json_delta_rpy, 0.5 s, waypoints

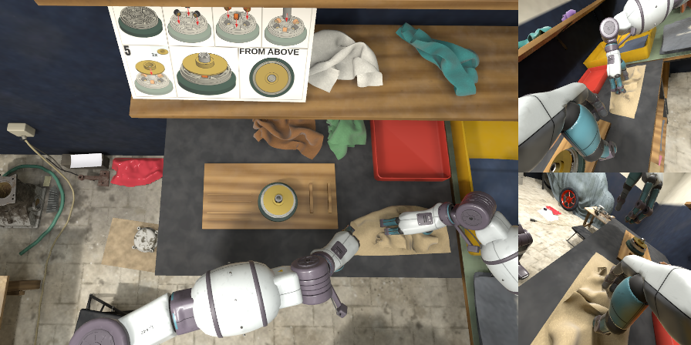R 672 -43 21, 0 1 -100, -22 98 1, 64, tips 21 15 153, 30 98 154, 6 101 154. L 546 182 154, 0 -1 -100, -83 56 -1, 59, tips 22 -18 153, 30 -98 154, 6 -98 155. Base. Camera 458 383 1209, 25 5 -97, 19 -98 0

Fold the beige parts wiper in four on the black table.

{"right": {"position": {"x": -0.6, "y": 1.3, "z": -5.7}, "rotation": {"roll": 1.0, "pitch": 0.5, "yaw": 0.1}, "grip": 0.46, "thumb": {"thumb_x": 0.0, "thumb_y": 4.6, "thumb_z": -0.1}, "index": {"index_x": -0.1, "index_y": -1.3, "index_z": 0.5}, "middle": {"middle_x": 0.0, "middle_y": -5.6, "middle_z": 0.8}}, "left": {"position": {"x": 0.8, "y": 0.4, "z": -0.6}, "rotation": {"roll": 0.0, "pitch": 0.1, "yaw": 0.0}, "thumb": {"thumb_x": 0.1, "thumb_y": 0.3, "thumb_z": 0.0}, "index": {"index_x": 0.0, "index_y": -0.2, "index_z": 0.0}, "middle": {"middle_x": 0.0, "middle_y": -0.1, "middle_z": 0.0}}, "base": {"forward": 0.0, "left": 0.2, "turn_left": 0.0}}
